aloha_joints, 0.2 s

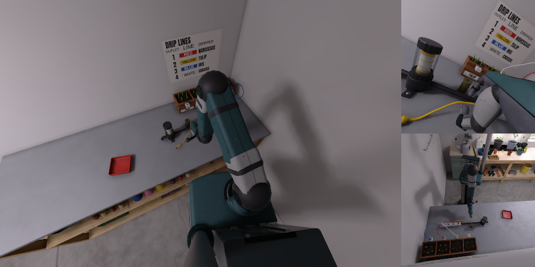R joints -18 52 128 -52 19, 517 178 942, 19 26 -95, 98 6 21, 14, tips 17 27 106, 17 67 108, 6 43 74. Torso joints 806. Base. Camera 8 166 1742, 52 -6 -85, -10 -99 0
[-0.319, 0.914, 2.238, -0.902, 0.323, 0.14, 0.017, 0.027, 0.106, 0.017, 0.067, 0.108, 0.006, 0.043, 0.074, 0.806, 0.000, 0.000, 0.000]

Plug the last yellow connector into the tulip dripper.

[-0.394, 0.881, 2.221, -0.770, 0.178, 0.14, 0.018, 0.027, 0.106, 0.017, 0.067, 0.107, 0.006, 0.044, 0.074, 0.806, 0.000, 0.000, 0.000]
